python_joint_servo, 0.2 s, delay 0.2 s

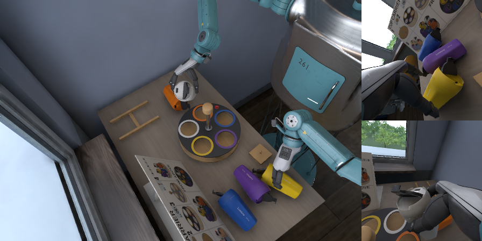R joints 109 70 -122 127 40 -59 125, 472 -293 231, 25 39 -88, 76 -65 -7, 73, tips 15 3 125, 21 91 126, 4 92 125. L joints 63 30 -97 123 27 -115 104, 357 169 105, -10 28 -95, -94 -35 0, 92, tips 15 7 124, 22 -100 125, 4 -100 125. Torso joints 420. Base. Camera 768 298 1015, -21 -51 -83, -83 54 -12
right.servo_j([1.902, 1.228, -2.138, 2.216, 0.706, -1.033, 2.185])
right.gripper.move(0.073)
right.move_thumb(0.015, 0.003, 0.125)
right.move_index(0.021, 0.091, 0.126)
right.move_middle(0.004, 0.092, 0.125)
left.servo_j([1.100, 0.531, -1.692, 2.144, 0.472, -2.011, 1.821])
left.gripper.move(0.092)
left.move_thumb(0.015, 0.007, 0.124)
left.move_index(0.022, -0.100, 0.125)
left.move_middle(0.004, -0.100, 0.125)
torso.move(0.420)
base.move(0.000, 0.000, 0.000)

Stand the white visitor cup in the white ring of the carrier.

right.servo_j([1.806, 1.261, -2.120, 2.100, 0.605, -0.608, 2.102])
right.gripper.move(0.059)
right.move_thumb(0.017, 0.040, 0.120)
right.move_index(0.020, 0.068, 0.125)
right.move_middle(0.004, 0.080, 0.124)
